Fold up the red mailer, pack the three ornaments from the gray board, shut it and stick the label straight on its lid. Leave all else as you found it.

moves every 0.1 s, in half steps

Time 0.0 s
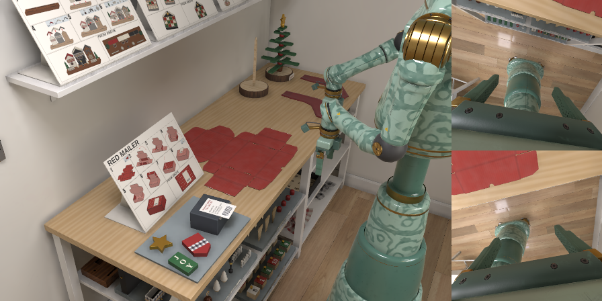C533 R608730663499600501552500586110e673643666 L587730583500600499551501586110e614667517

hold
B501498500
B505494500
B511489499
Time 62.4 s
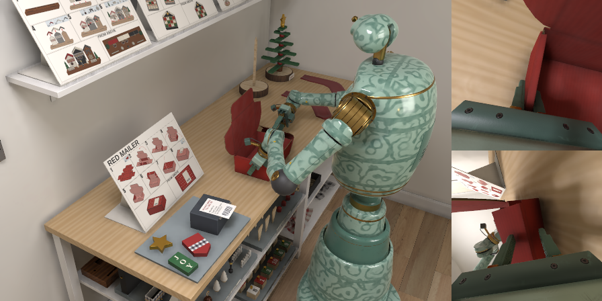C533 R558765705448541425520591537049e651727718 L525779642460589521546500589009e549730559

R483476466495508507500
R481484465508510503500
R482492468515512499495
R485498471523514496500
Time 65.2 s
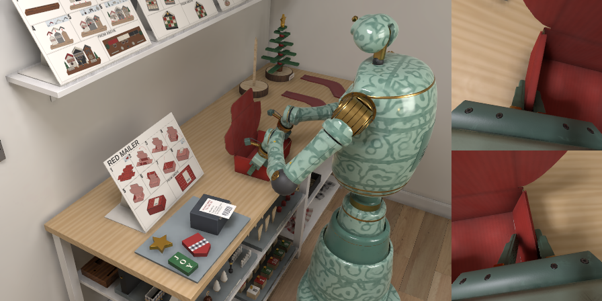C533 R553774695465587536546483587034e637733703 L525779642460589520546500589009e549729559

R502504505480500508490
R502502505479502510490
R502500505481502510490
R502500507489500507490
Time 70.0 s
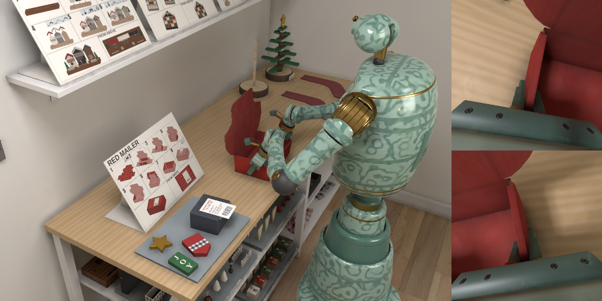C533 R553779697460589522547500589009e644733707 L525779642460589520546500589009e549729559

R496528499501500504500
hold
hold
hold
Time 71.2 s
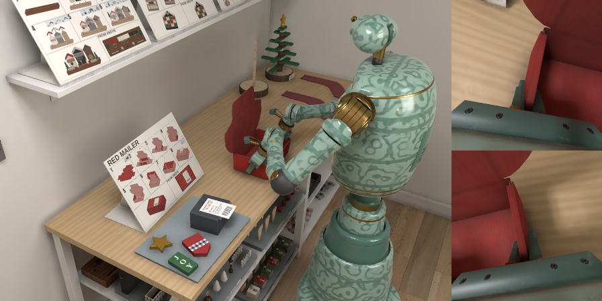C533 R552777698459588522547500588009e644733708 L523777644458588522546500589009e549729559

R482490527500506500500 L469492540500506500500
R475494534500508500500 L462496546500506500500
R475498534500506500500 L463498542502506501500
R484498522500504500500 L477498528
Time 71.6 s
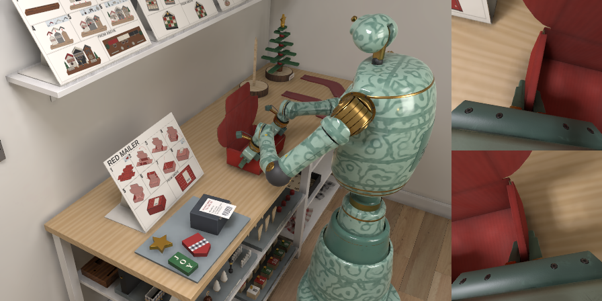C533 R547777705460588525552500585009e640731709 L516777652460588524551500586009e545726567

R493498508500502500500 L491498512
L499498504
L500500500500500500500
R501500498 L502500501
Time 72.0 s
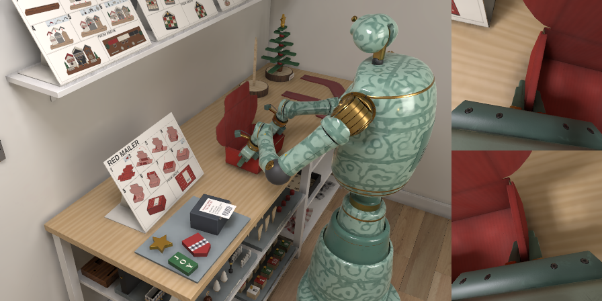C533 R547777706460588525552500585009e639730709 L515776653460588524552500585009e545726568

hold
hold
B500506500
B499517500
B498528500
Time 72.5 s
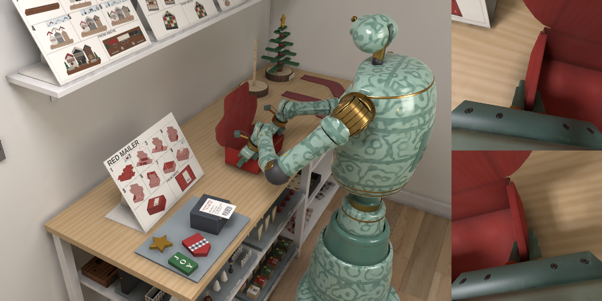C533 R546777704460588525552500585009e638730707 L514776651460588524552501586009e543726566

B498538500
B498545499
B497550499
B497553499
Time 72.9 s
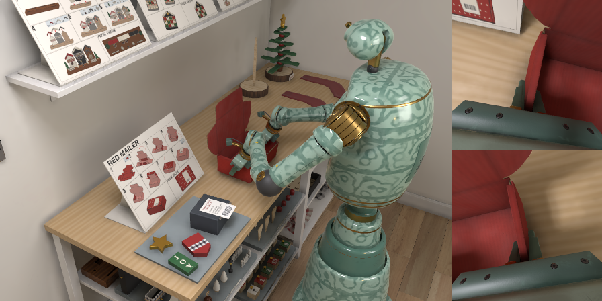C533 R537777687460588525552500585009e629730690 L505777635460588524552500585009e534726550

B497552500
B497548500
B498541500
B498532499
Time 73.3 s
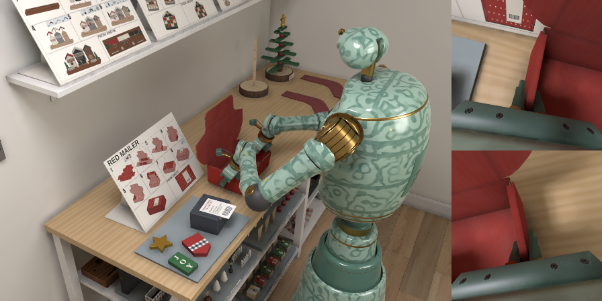C533 R527777669460588525553499585009e619730673 L495777616460588524552500585009e525726532

B499521500
hold
hold
hold
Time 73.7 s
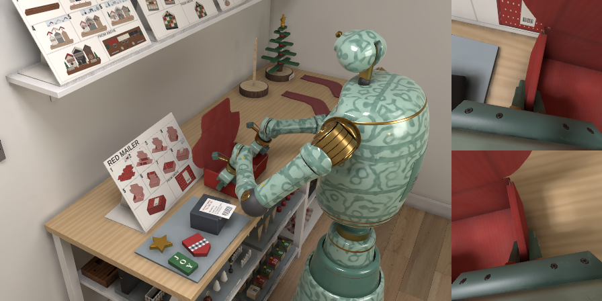C533 R525777665460588525553500585009e617730668 L493777612460588524552500585009e522726527

hold
hold
hold
hold
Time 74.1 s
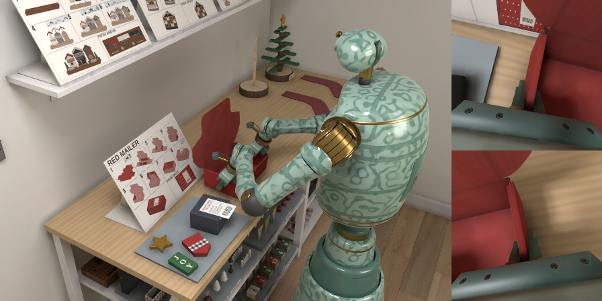C533 R525777665460588525553500585009e617730668 L493777612460588524552500585009e522726527

R501504503 L502504501
R499510502 L502510501
R499514502 L504514499
R501514504500500500524 L504512499500500500524
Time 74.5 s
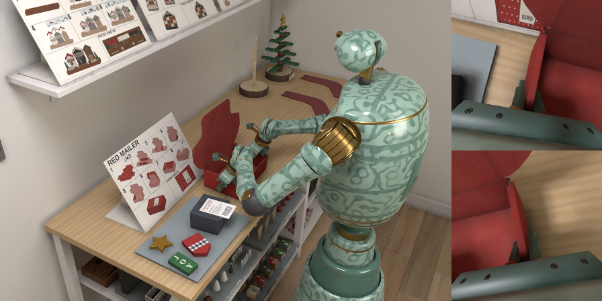C533 R524779665460588524552500585009e617731668 L493778612460588524551500586009e523726528

L504508501
R501508503
hold
R502500501 L501500498
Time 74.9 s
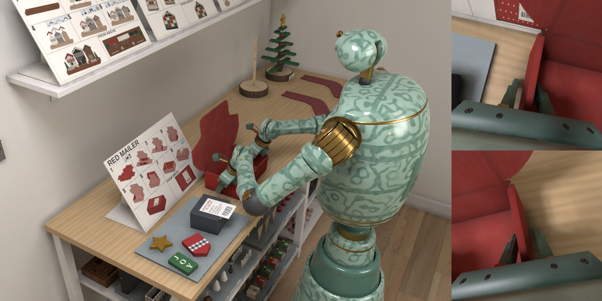C533 R524779665460589524552500585033e617730668 L493779613461589524552500586033e523726528

R509470499499502497500 L505470493499500497500
R516434497495502492500 L511434487496500492500
R520410497493500489500 L514412484493500491500
R520408497493498489500e483480517 L513414481491500490500e475474504
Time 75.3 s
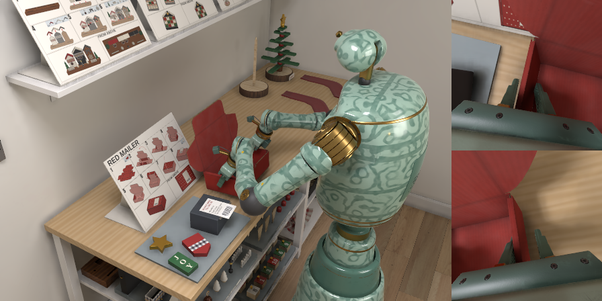C533 R527768664465591521553501585033e616729669 L496767611465591522552499585033e521724527

R518416502495494490500e485476524 L503424475493500491500
R517424511496488492503 L490440462493502491505
R517434523499476497500 L473462439495504492500
R517442536501468503500 L457480419495504496500
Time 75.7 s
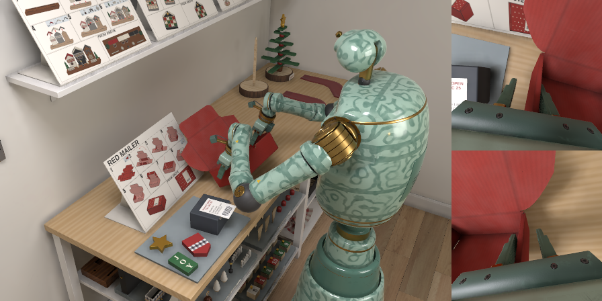C533 R530752664467593514544502590042e614724675 L496754605474594521555497584044e515719523

R520446556505464504496 L435498393491502501500
R502498501497498501500 L501500498500500500497
hold
R504494499497496501505
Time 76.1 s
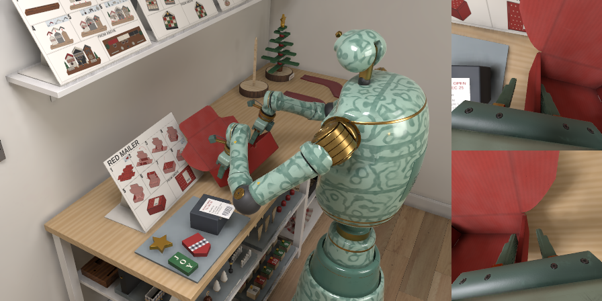C533 R530751663466593513542502591039e614724675 L497753604476594524557494582043e515719521

hold
R500498500
R499498502499500502497 L498500499499500502497
R499500502503500503497 L500502500501498503497
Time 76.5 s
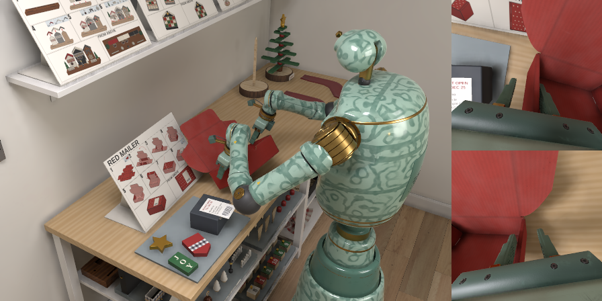C533 R530751663466593513541503591042e614724675 L496753604475594523556495583040e515719521

R499502502506498506497 L500506500504498506497
R494506504509496512500 L497512501509498512500
R490510511511496517497 L494516504513496517497
R481512517514498520500 L491520512513494522500
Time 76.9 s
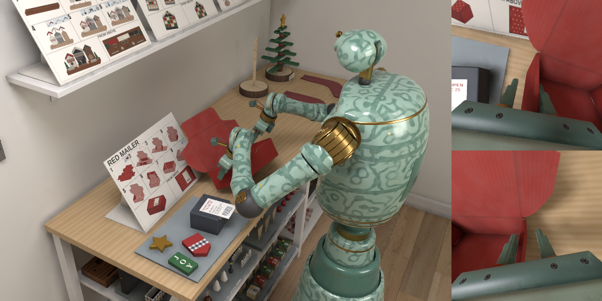C533 R528752665458589517539501592037e617726674 L496756604468591527555494583035e518721519

R477514517515500523497 L489524517515494524497
R473516516515504523500 L489524524515494524500
R472518513513508522497 L490524528512496526497
R471516511509512522500 L491520531508498524500
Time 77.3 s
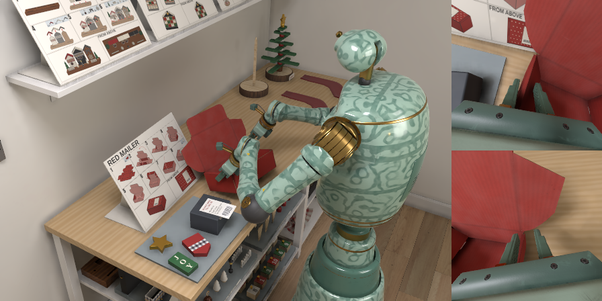C533 R523755668446580527542497591031e620728673 L493761609451581534552496585030e522726519

R471512509505514521497 L494516530506498524497
R479510505504512518500 L497514526506498519500
R487508502503512514497 L498512518505498517497
R492504497501508509500 L500506511
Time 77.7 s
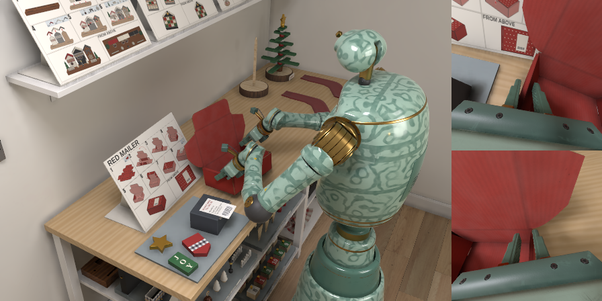C533 R518758670439571535550500587025e620731669 L492764615440571536551500586025e525729523

R497500497501504504497 L501502503501500504497
hold
R500500500500500500497 L500498500500500500497
L500498500
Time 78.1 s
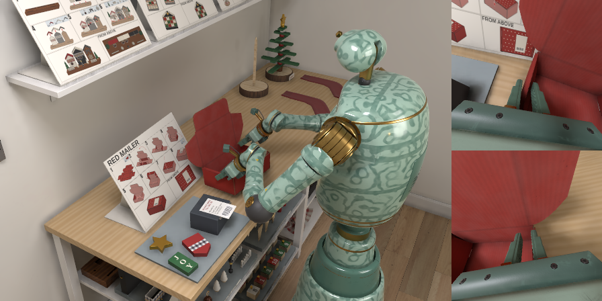C533 R517758670439570537552500586019e620731669 L492764615439570537551500586020e525729523

R500498500500500500497 L500498500500500500497
hold
R503498499500500500497 L501498498500500500497
hold
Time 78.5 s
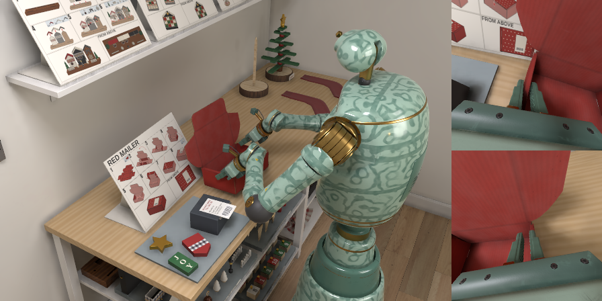C533 R517758670439570537552500586013e620731669 L492764615439570537552500586015e525729523

R500500500500500500497 L500500500499498502497
R500500500
R500500500500500500497 L502500501500500500497
hold
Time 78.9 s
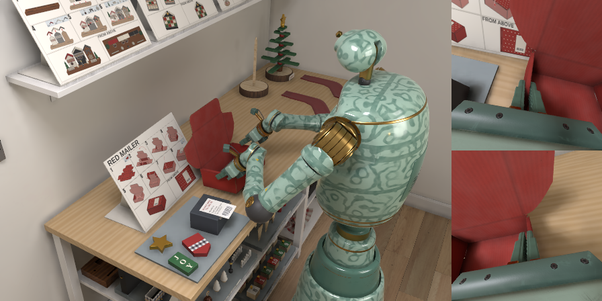C533 R517758670439570537552500586004e620731669 L492764615438570536551500586010e525729523

R500498500500500500497 L501498498500500500497
R505500498498500495529 L501502498500500500495
R512502496492500487500 L505508498
R517504495489500479500 L508514495
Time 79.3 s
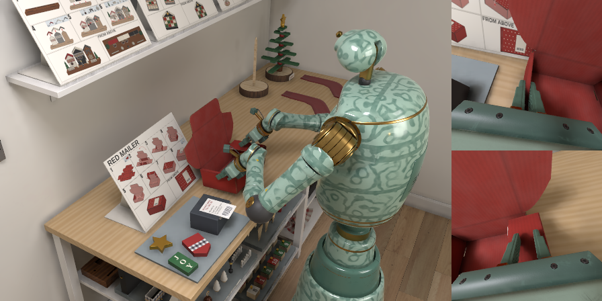C533 R519758669442574535552500586033e619731668 L492765615438569537551500586008e526729523

R518504496485500476500e482492504 L511522493
R518504496485500476500 L511522493498500495525
R518502496485500476500 L508518496
R515508495490500481500 L500512500495500492500
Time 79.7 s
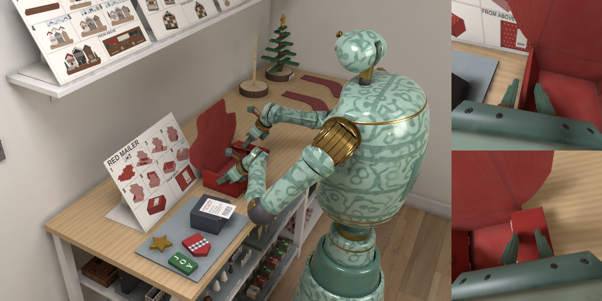C533 R523759668456586526552501586033e615730669 L494768614438569537551500586033e527730522

R508522496 L496510501489500483500e487488519
R503536499499500497500 L493510502485500476500
R504550501 L492510504484500473500
R506562506 L490514505484500475500
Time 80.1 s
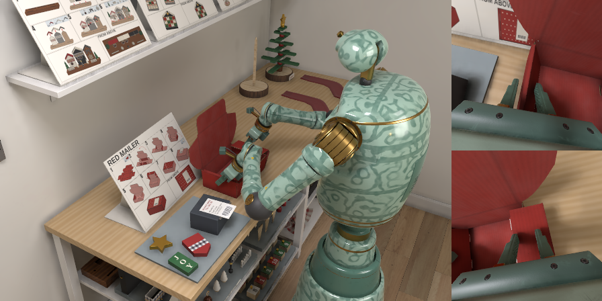C533 R522761667456587523552504586034e615730668 L493770614450581531551500586033e524728526

R509576510 L489516507484500479500
R498504506500500500500 L498502506500500500500
R497504508499500497500
L499496502
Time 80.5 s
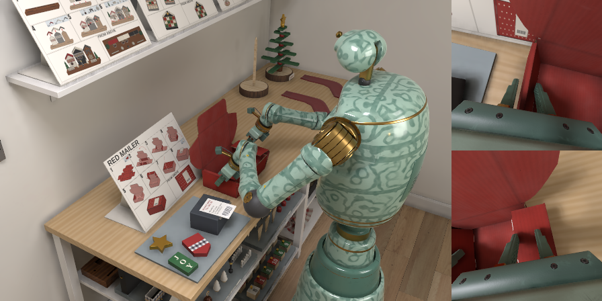C533 R521761667453586521551508585033e617731668 L493771615454584528552500586033e524728528

hold
hold
hold
R502506501501500496503
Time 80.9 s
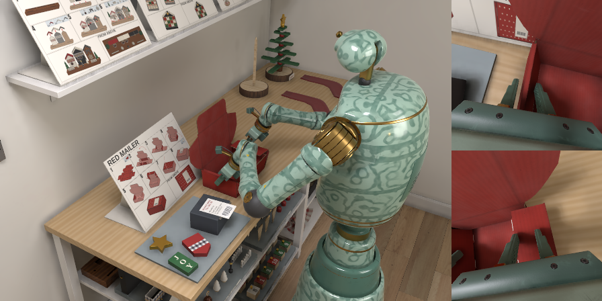C533 R521761667453586521552507585033e616730668 L493770615453584528552500586033e524728528

R500502500
hold
R500500500502500501500
hold
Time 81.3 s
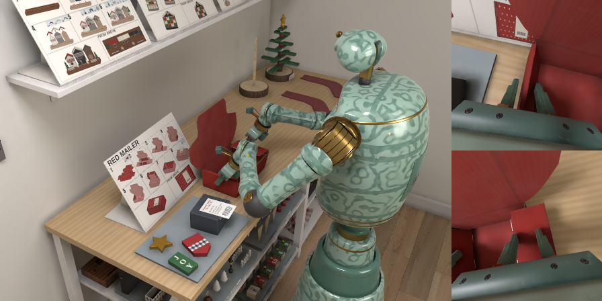C533 R521761667454586522552506585036e615730668 L493770615453584528552500586033e524728528

L499506504492500499500
L498516510477502498500
L497524509470502500500
L496524501475502504500
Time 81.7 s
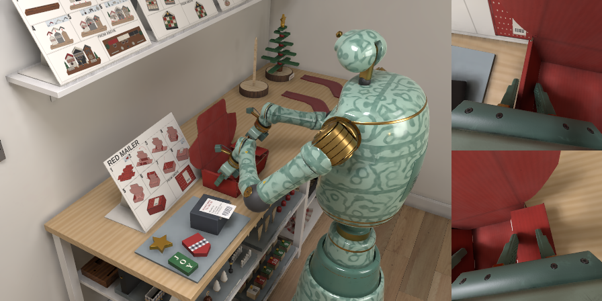C533 R521761667454586522552506585036e616730668 L492773617454587518552511584033e524727535

L494520494488500504495
L496516492501500498500
L498512495511500493489
R500502500 L499508497514500490500
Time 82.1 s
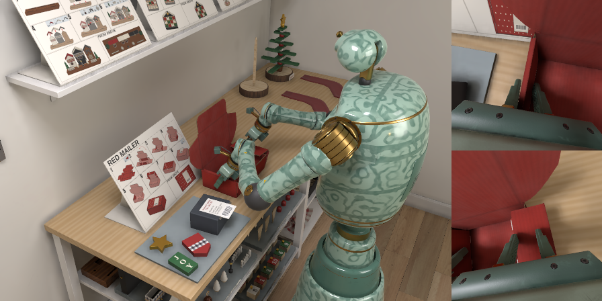C533 R521761667454586522552506585036e616730668 L491776616455588517553511584023e525727535

L500504500514500490490
L499502497511500493500
L499500497508500496497
hold
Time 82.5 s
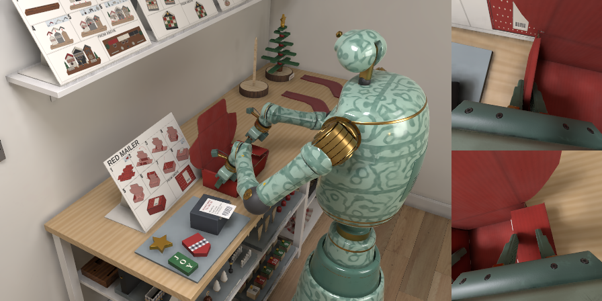C533 R521761667454586522552506585036e616730668 L491776616460588525553500585013e524727531

hold
L498498499500500500495
hold
L502498501
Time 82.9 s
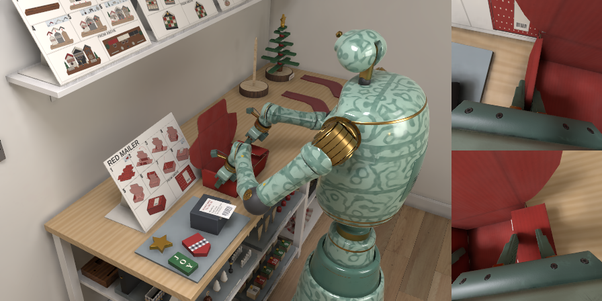C533 R521761667454586522552506585036e616730668 L491776615460588525553500585009e524727531

hold
hold
hold
L502506501e496494499
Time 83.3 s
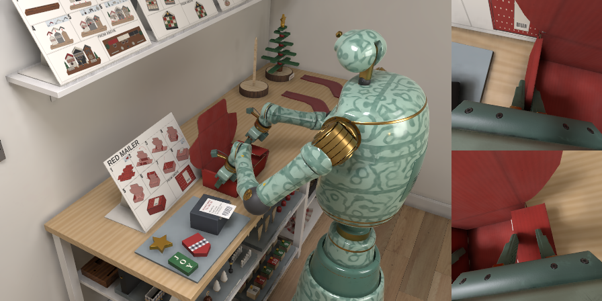C533 R521761667454586522552506585036e616730668 L491776615460588525553500585009e524727531

L502512501
L503520499
L503528499
L503532499
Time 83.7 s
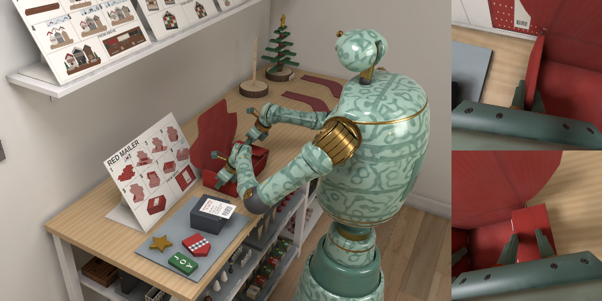C533 R521761666454586522552506585036e616730668 L491778615459588525553501585009e524727531

L502530501
L503532499
L503534499
L502534501
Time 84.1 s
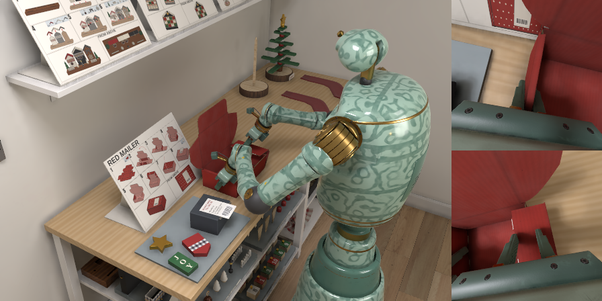C533 R522761666454586522552506585036e616730668 L491779615460588524553501585009e524727531

L500534500
hold
L500532500
hold
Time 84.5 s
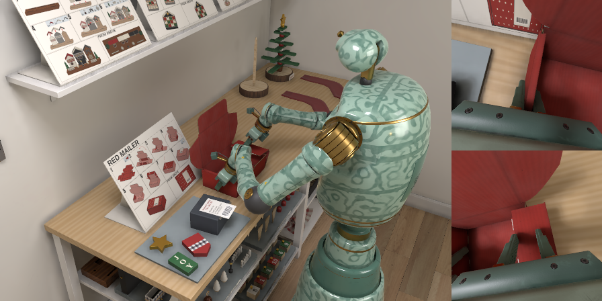C533 R522761666454586522552506585036e616730668 L491779615460588524553501585009e524727531

hold
L500532500500502500504
hold
hold
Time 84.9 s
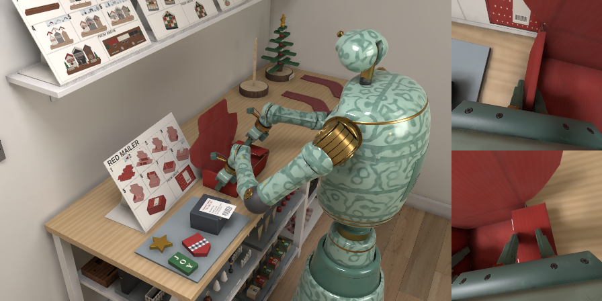C533 R522761666454586522552506585036e616730668 L492779615462589524554500584013e524727531

hold
L496528499
L496528499502498505496
hold
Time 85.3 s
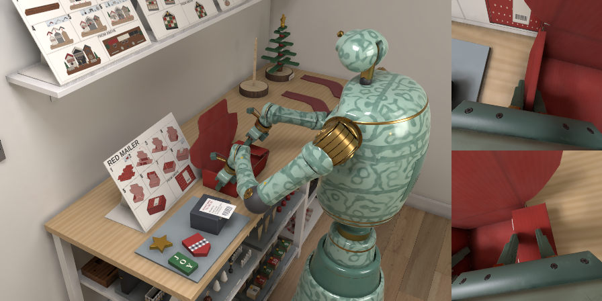C533 R522761666454586522552506585036e616730668 L492779615462589524553499585011e524727531

hold
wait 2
L496520501
L496512501502500505503
L496502501
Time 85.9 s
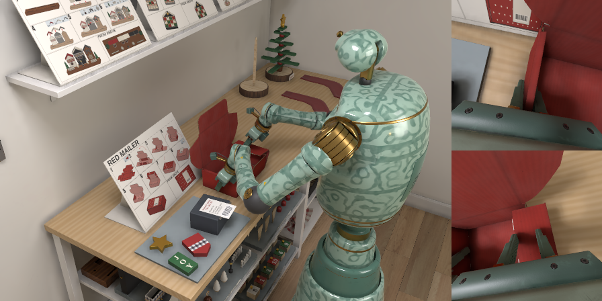C533 R521761666454586522552506585036e616730668 L492779615462589524553500585014e524727531

L496496501
L498496499
L498498499
L498500499
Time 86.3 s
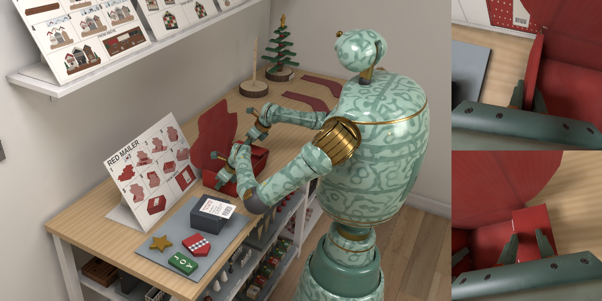C533 R521761667454586522552506585036e616730668 L491778616461589525553500585014e524727531

hold
hold
L498502499499500502494
hold
L500502500
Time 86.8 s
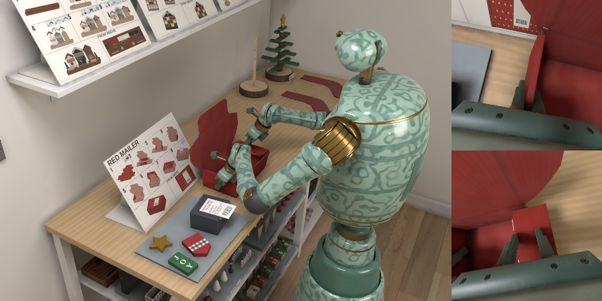C533 R521761667454586522552506585036e616730668 L491778615460588524553501585009e524727531

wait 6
L500506500
L500512500
L501516498
L499522497
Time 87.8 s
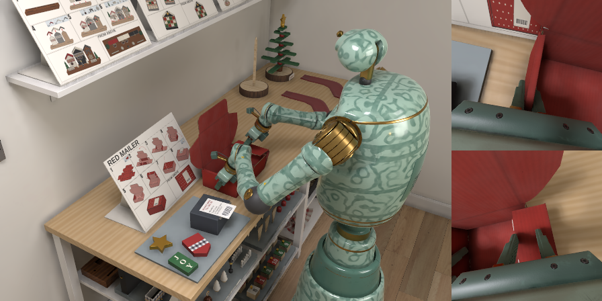C533 R521761667454586522552506585036e616730668 L491778615460588524553501585009e524727531

L499526497
L499530496
L498532495
L498536495
